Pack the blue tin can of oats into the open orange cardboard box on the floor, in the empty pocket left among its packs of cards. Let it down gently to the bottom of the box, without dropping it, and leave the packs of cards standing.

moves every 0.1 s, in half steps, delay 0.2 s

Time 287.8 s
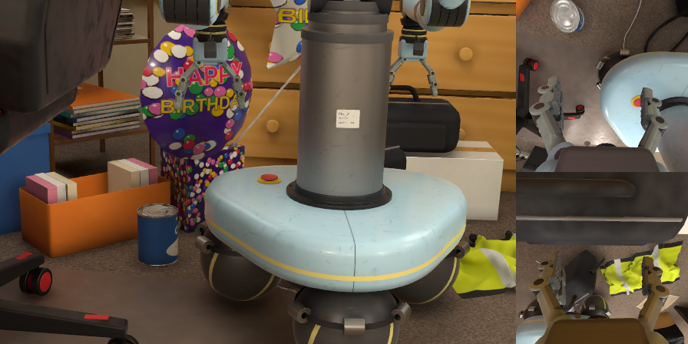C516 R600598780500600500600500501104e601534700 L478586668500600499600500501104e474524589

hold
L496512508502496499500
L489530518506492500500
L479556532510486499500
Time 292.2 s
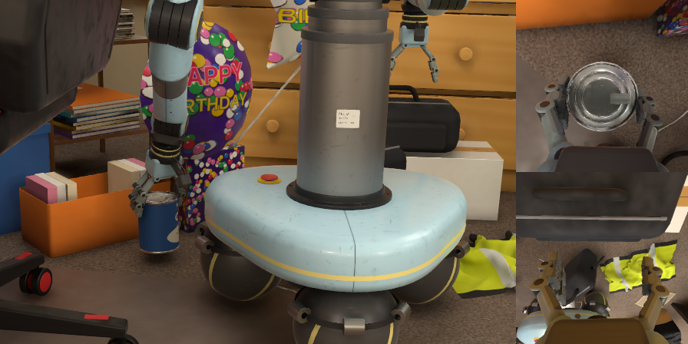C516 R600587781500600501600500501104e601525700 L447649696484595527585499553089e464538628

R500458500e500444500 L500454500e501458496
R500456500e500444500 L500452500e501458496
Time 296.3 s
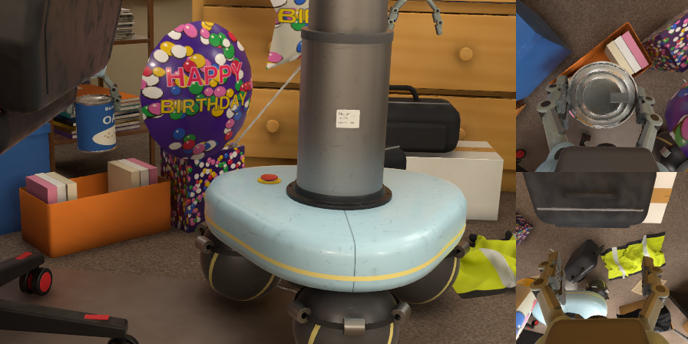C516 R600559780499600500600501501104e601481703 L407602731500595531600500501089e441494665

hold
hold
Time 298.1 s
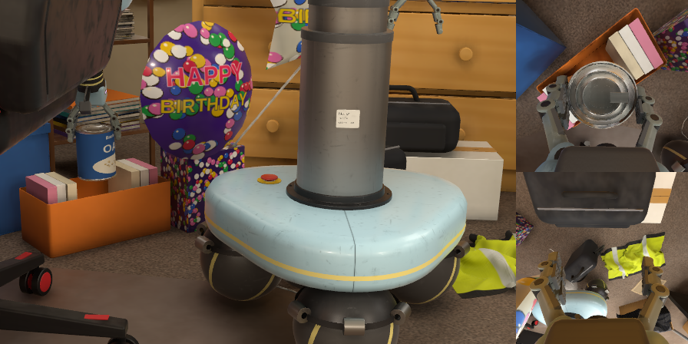C516 R600558780499600501600501501104e601504700 L407620731500595531600500501089e440512664

Re499530504 L498528501e499526503
R500498500e500536506 L499524503e494534494
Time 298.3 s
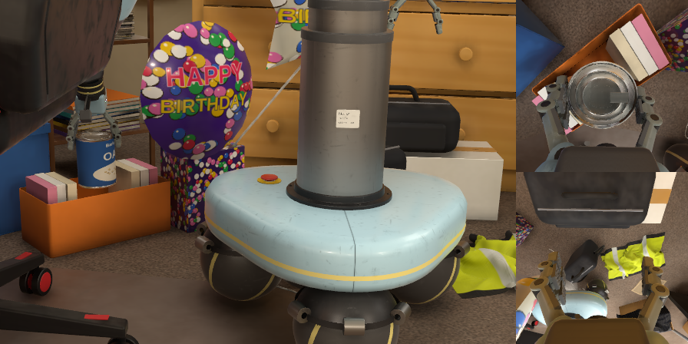C516 R600558780499600501600501501104e601509700 L407625730500595531600500501089e440516664

Re500552506 L498530501e489548479
R500500500e499548511 L501526502e489548472
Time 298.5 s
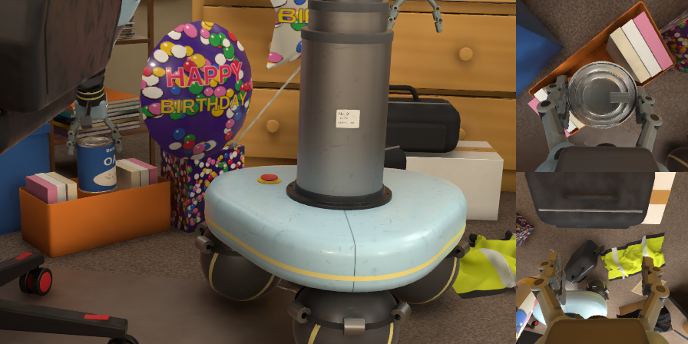C516 R600558780499600501600501501104e601511701 L407628731500595531600500501089e440519665

Re499536509 L499518503e490536482
R500502500e500524506 L499514503e494522489
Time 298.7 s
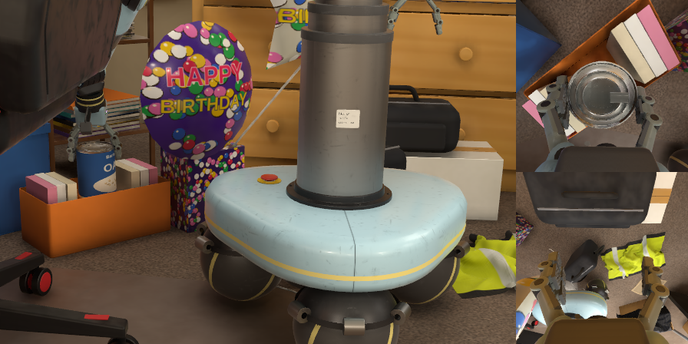C516 R600558780499600501600501501104e601517701 L407631731500595531600500501089e439524663

Re499512504 L499506504e499512503
Le500508500
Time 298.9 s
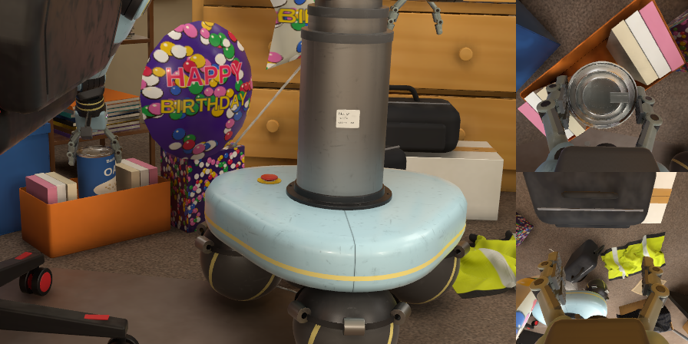C516 R600558780499600501600501501104e601521702 L407634731500595531600500501089e438528661

L500496500
hold
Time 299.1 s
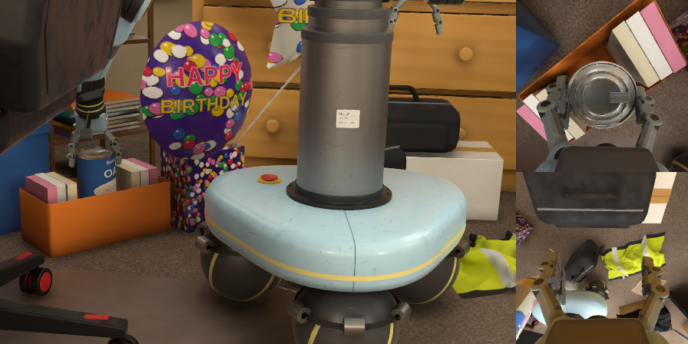C516 R600558780499600501600501501104e601523703 L407634731500595531600500501089e438529661

hold
hold
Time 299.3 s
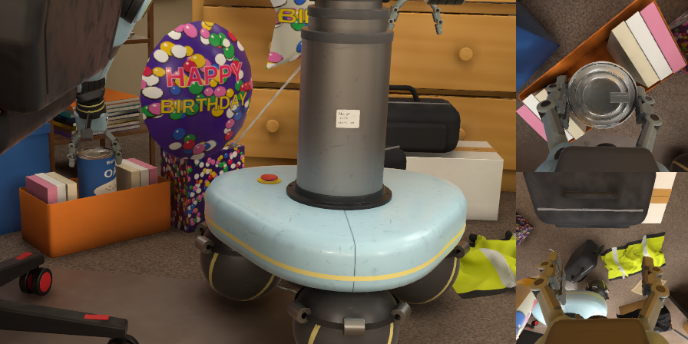C516 R600558780499600500600501501104e601523703 L407634731500595531600500501089e438529661

hold
L500500500
L500502500
L500502500
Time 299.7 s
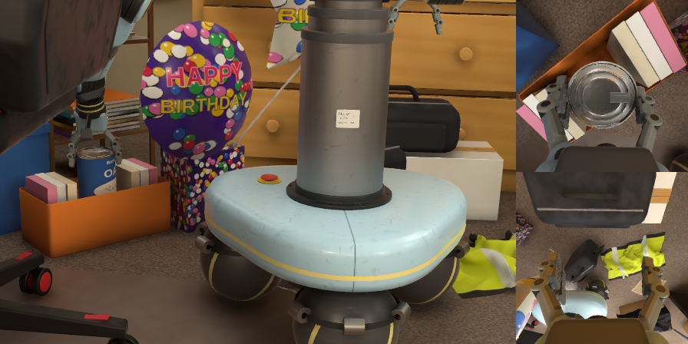C516 R600559780499600500600501501104e601523703 L407634731500595531600500501089e438529661

L497502499
L498502501
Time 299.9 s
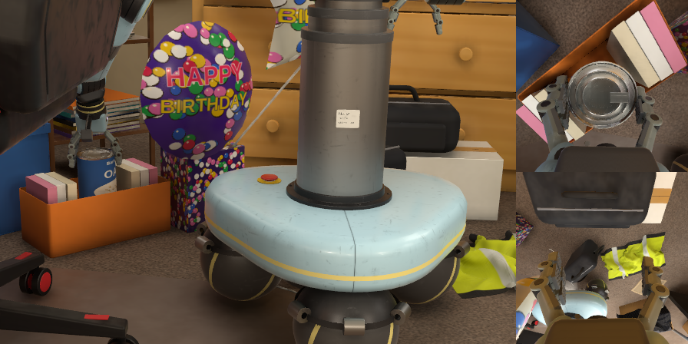C516 R600559780499600500600501501104e601523703 L407635731500595531600500501089e438529662

L499502498
L500502500
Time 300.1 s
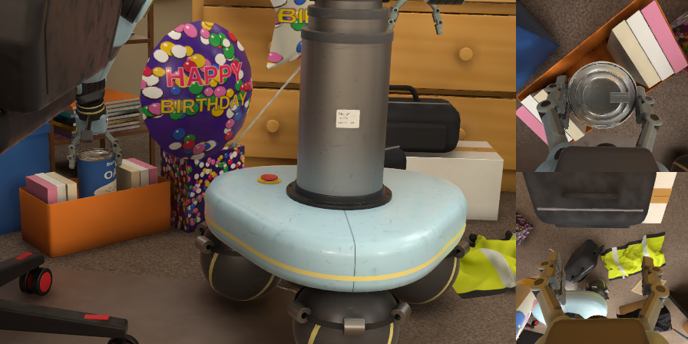C516 R600559780499600500600501501104e601523703 L407635731500595531600500501089e439529663

L500502500
L500502500
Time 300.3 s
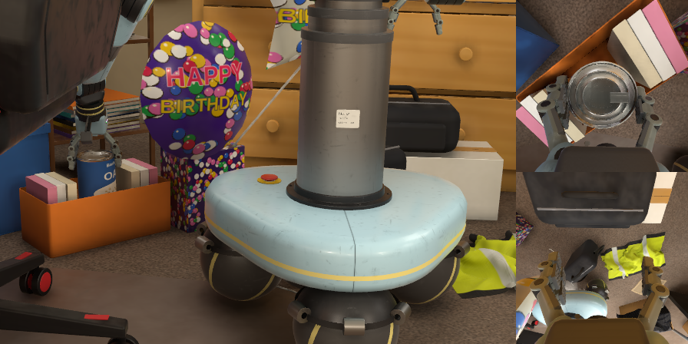C516 R600559780499600500600501501104e601523703 L407636731500595531600500501089e439529664

L499502498
L498502501
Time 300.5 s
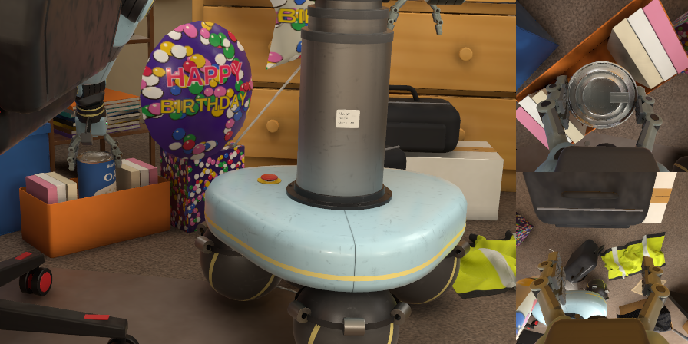C516 R600559780499600500600501501104e601523703 L407637731500595531600500501089e439529664

L498502501
hold
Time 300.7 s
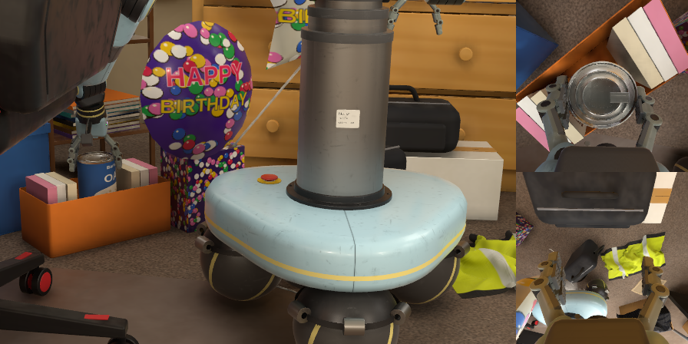C516 R600559780499600500600501501104e601523703 L407637731500595531600500501089e440529665

hold
hold
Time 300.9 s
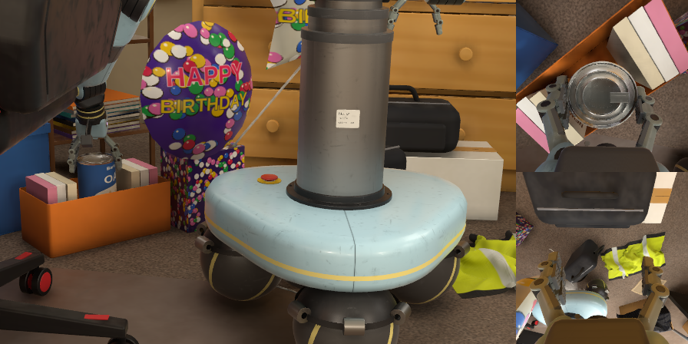C516 R600559780499600500600501501104e601523703 L407638732500595531600500501089e440529666

R500502500 L499498498
R499516498e500516500 L499510496e497516491
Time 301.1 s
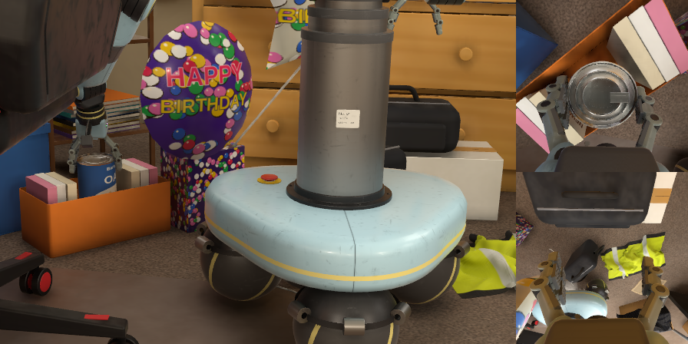C516 R600559780499600500600501501104e601523703 L407638731500595531600500501089e440529666

R499534496e500538500 L500530494e496534487
R499552496497500499500e500554500 L499548492e496548493
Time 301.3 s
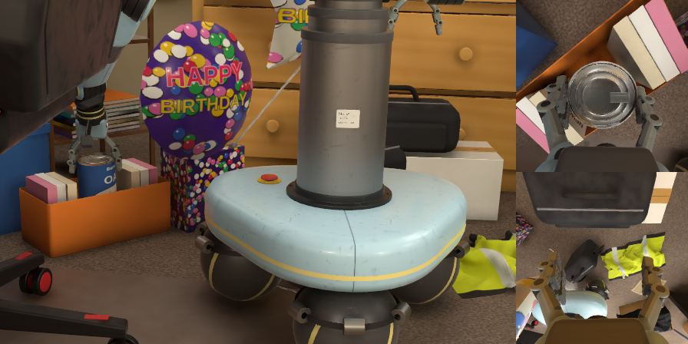C516 R600559780499600500600501501104e601523703 L407638731500595531600500501089e440529666

R499556498e501556502 L499554496500500500500e500548506
R500550500e501554502 L498546501e497546505
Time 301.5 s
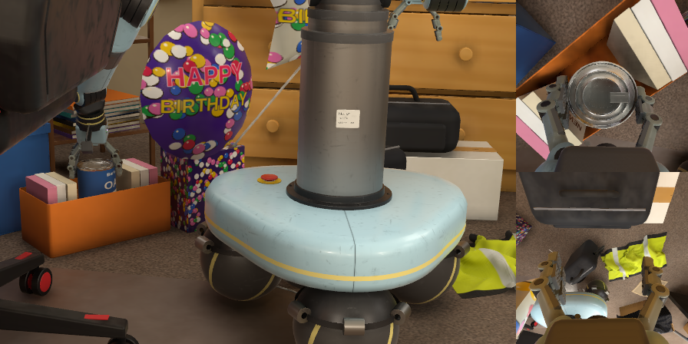C516 R600564779499600500600501501104e601526702 L407643730500595530600500501089e440532666

R500542500e501552504 L498538501e496546493
R501534502e501550504 L497534503e494544487
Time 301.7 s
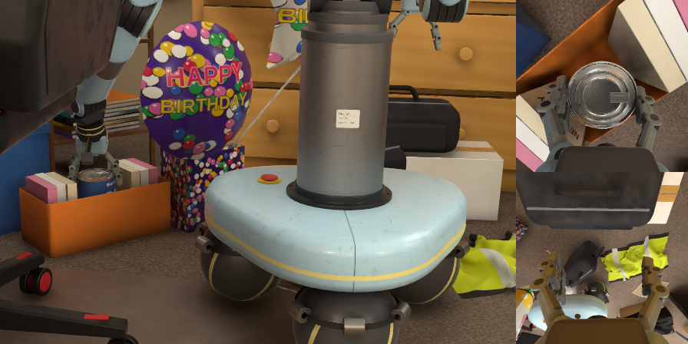C516 R600570779500600499600500501104e601532703 L407649730500595530600500501089e440537667

R501530502e502550506 L497530505e492544484
R501520502503500501500e501546508 L501518508e487542473
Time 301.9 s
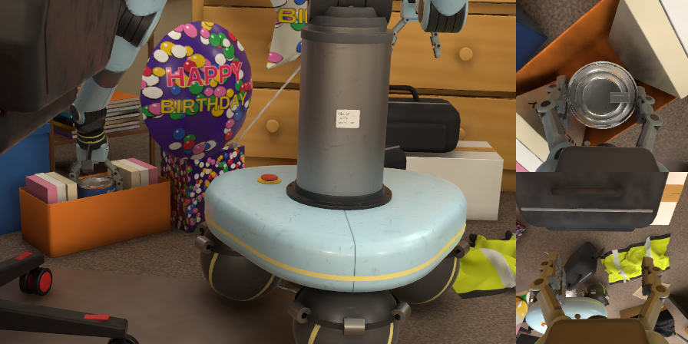C516 R600574779500600499600500501104e601537703 L407653730500595530600500501089e440542667

R499502503 L500502506503500501500
hold
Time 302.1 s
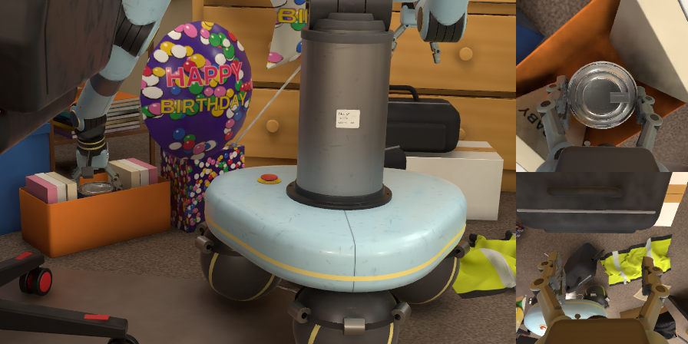C516 R600577780500600499600500501104e601543703 L407656731500595530600500501090e439546666

hold
hold
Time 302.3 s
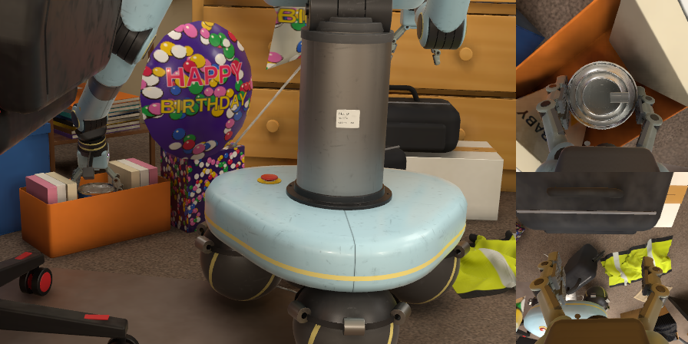C516 R600577780499600501600501501104e601546704 L407657731499595531600501501090e438550663

L499498498
hold
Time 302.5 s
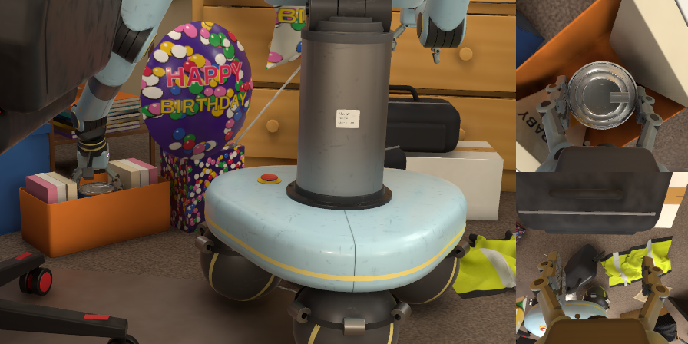C516 R600577780499600501600501501104e601546704 L407657732499595531600500501090e438549663

L499500498499500498500
L499502498
hold
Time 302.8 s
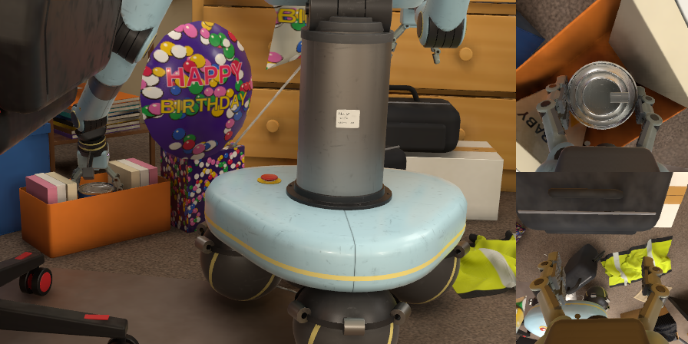C516 R600577780499600501600501501104e601546704 L407657732499595531600501501090e438549663

L499508498501500497514
hold
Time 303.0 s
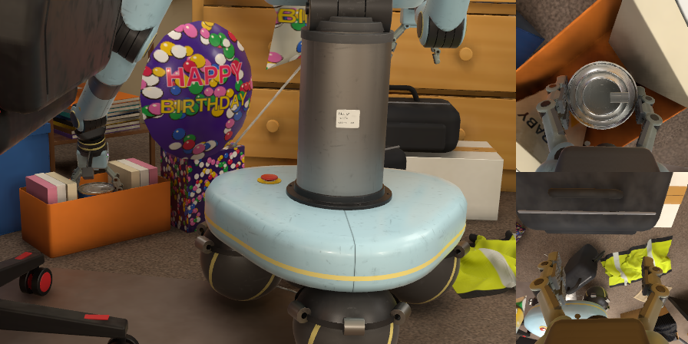C516 R600577780499600501600501501104e601546704 L407657732500595531600500501090e438549664

R500500500
L501498502500500500500
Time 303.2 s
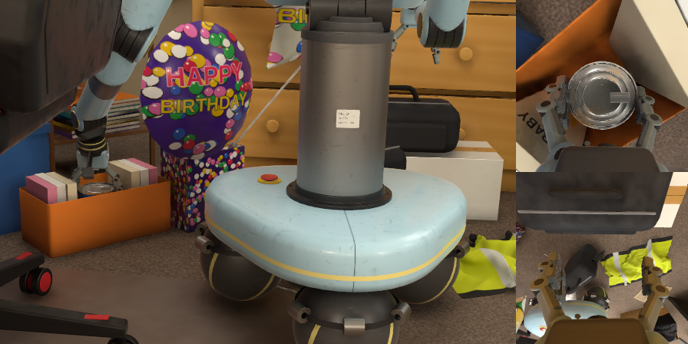C516 R600577780499600501600501501104e601546704 L407657732500595531600500501091e438549664

L500494500
L502480499498500501500
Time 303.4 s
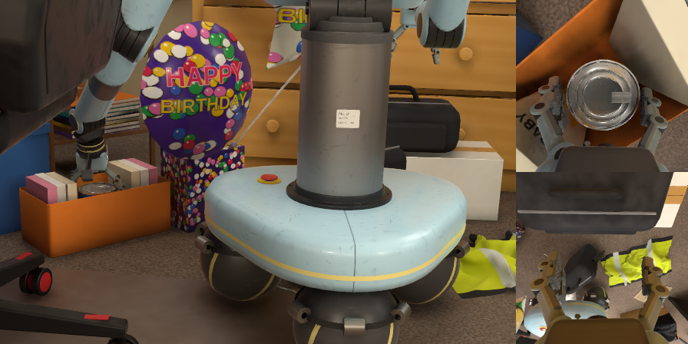C516 R600577780499600500600501501104e601546704 L407658731501595531600499501104e438549665

L499462498496500499500
L499440498489500499500
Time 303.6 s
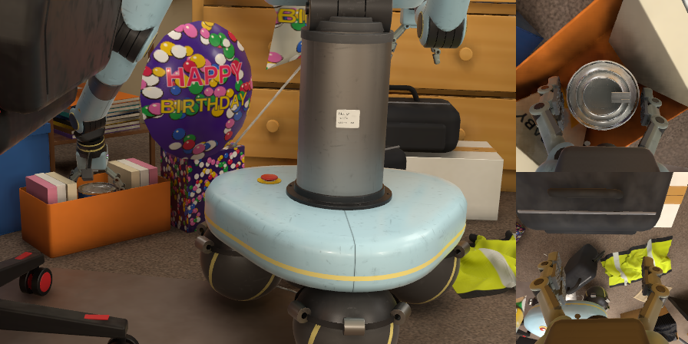C516 R600577780499600500600501501104e601546704 L407657731500595531600499501104e438549665

L499426498480500498500
L501414497472500499500
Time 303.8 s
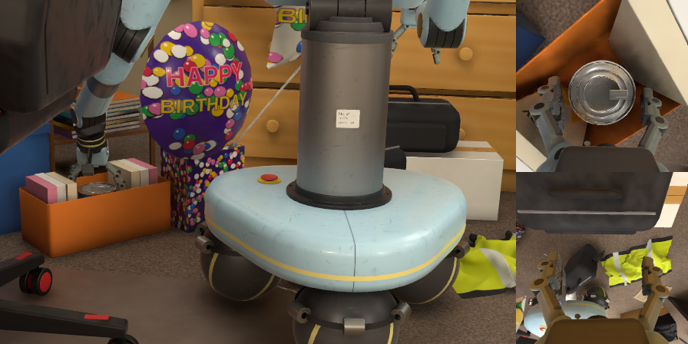C516 R600577780499600500600501501104e601546704 L407653731500595530600500501104e436549661

L501414496468502498500
L500418494468502498500
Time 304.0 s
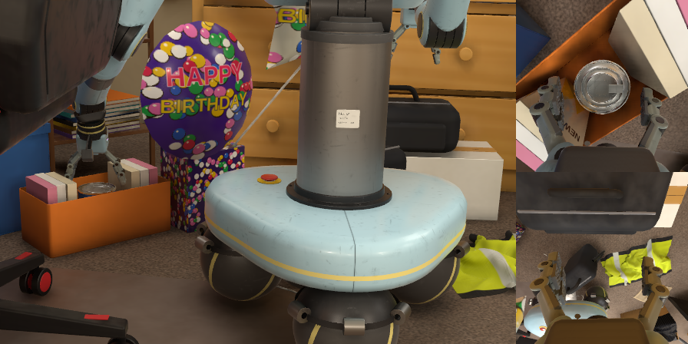C516 R600577780499600500600501501104e601546704 L407646731500597524600500501104e433547657

L499428496472500499500
L499442498478500499500
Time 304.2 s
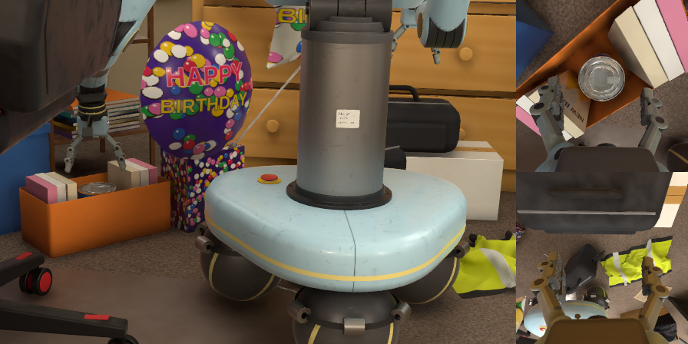C516 R600577780499600500600501501104e601546704 L407637731500599513600500501104e430544656

L499460498485500499500
L499480498
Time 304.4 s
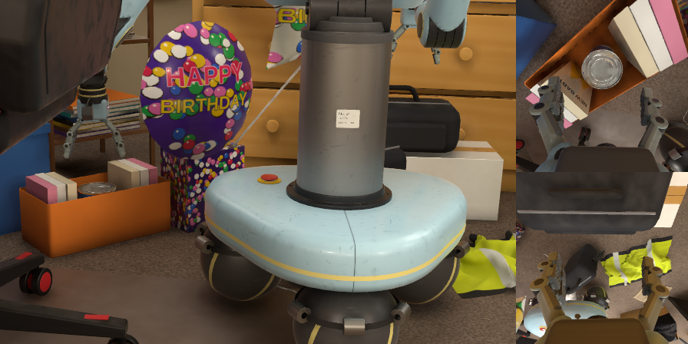C516 R600577780499600500600501501104e601546704 L407629730500600503600500501104e427542658

hold
hold
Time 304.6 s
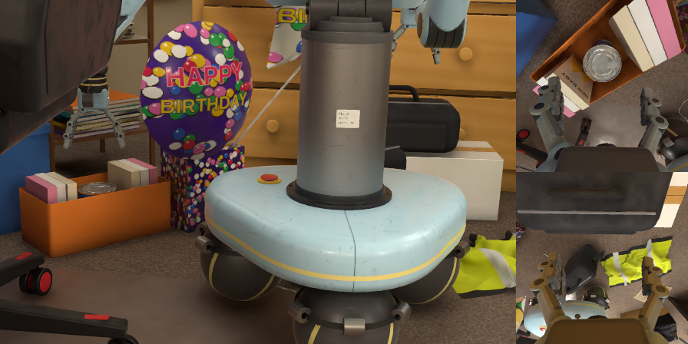C516 R600577780499600500600501501104e601546704 L407624730500600498600500501104e426541659

hold
hold
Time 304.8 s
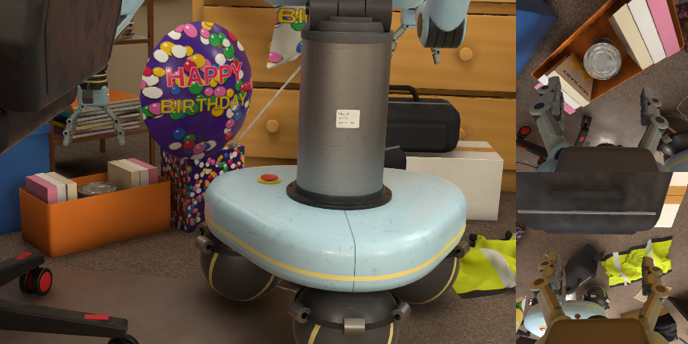C516 R600577780499600500600501501104e601546704 L407624730500600497600500501104e426541659

hold
hold
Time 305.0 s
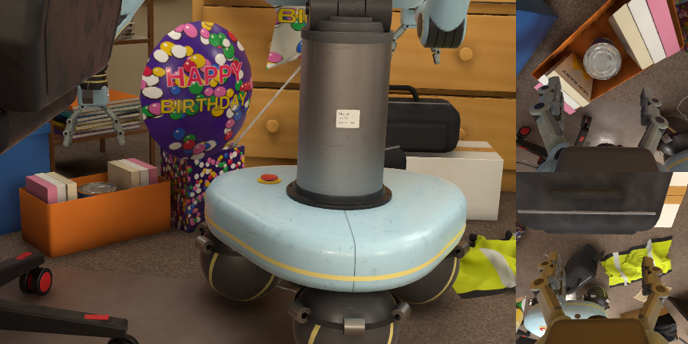C516 R600577780499600500600501501104e601546704 L407624730500600496600500501104e426541659

hold
hold
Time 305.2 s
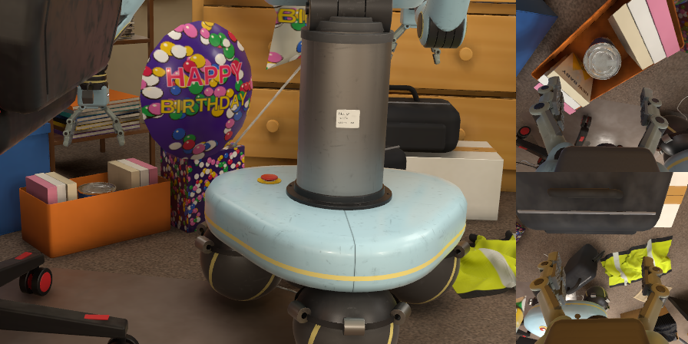C516 R600577780499600500600501501104e601546704 L407624730500600496600500501104e426541660

hold
hold
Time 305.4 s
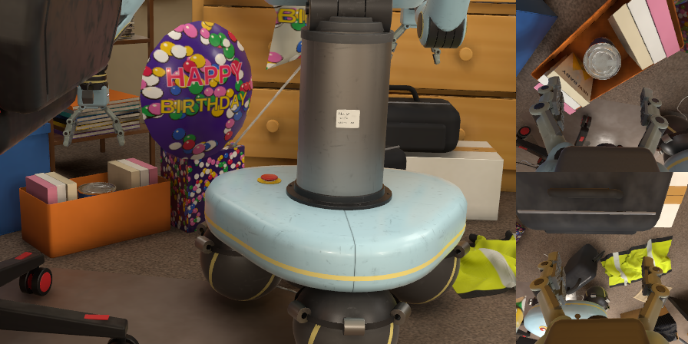C516 R600577780499600500600501501104e601546704 L407624730500600496600500501104e426541660

done
